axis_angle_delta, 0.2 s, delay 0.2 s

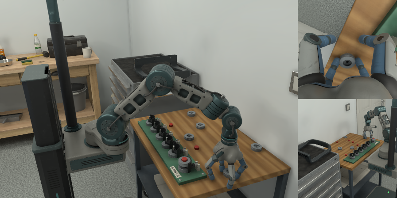R 495 -379 18, 0 0 -100, 29 96 0, 77, tips 0 -52 158, 52 0 157, 0 44 158, -44 0 157. Base. Camera -38 -1086 714, 28 88 -39, 95 -31 -3

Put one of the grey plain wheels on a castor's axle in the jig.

position: -1.1 1.4 4.7; rotation: -0.01 -0.02 -1.00 1.8; gripper: 6.3; thumb: 0.0 -0.1 0.0; index: 0.0 0.0 0.0; middle: 0.0 -1.3 -0.3; ring: 1.1 0.0 -0.3
base: 0.0 0.0 0.0
